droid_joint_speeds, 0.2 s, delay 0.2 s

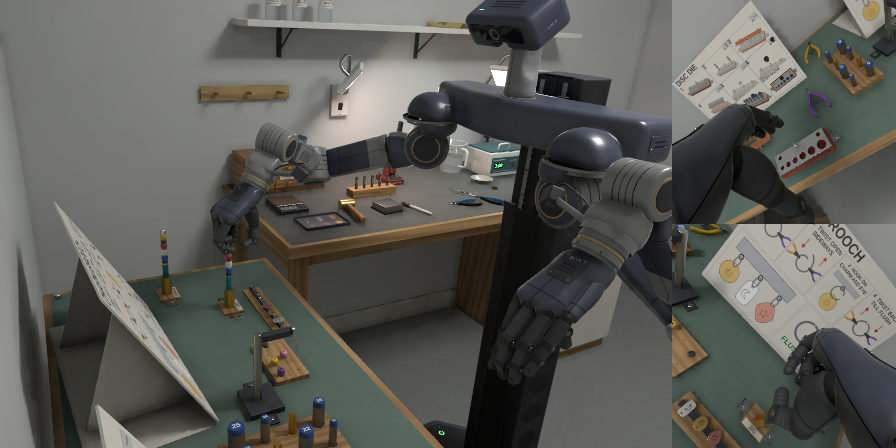R joints 41 74 -67 92 58 -79 24, 573 -156 158, 0 0 -100, 95 31 0, 8, tips 18 31 105, 18 63 107, 6 43 73, -10 40 65, -22 40 59. L joints 87 68 -44 110 74 -103 6, 383 421 232, 0 0 -100, -100 0 0, 96, tips 15 12 123, 21 -106 124, 4 -106 125, -13 -107 122, -28 -104 102. Torso joints 536. Base. Camera 897 806 617, -46 -81 -36, -88 48 5

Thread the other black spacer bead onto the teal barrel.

[-0.32, -0.25, -0.22, -0.30, 0.09, 0.47, -0.67, 0.91, 0.000, 0.000, 0.000, 0.000, 0.000, 0.000, 0.000, 0.000, 0.000, 0.000, 0.000, 0.000, 0.000, 0.000, 0.000, 0.00, 0.00, 0.00, 0.00, 0.00, 0.00, 0.00, 0.00, 0.000, 0.000, 0.000, 0.000, 0.000, 0.000, 0.000, 0.000, 0.000, 0.000, 0.000, 0.000, 0.000, 0.000, 0.000, -0.002, 0.000, 0.000, 0.00]
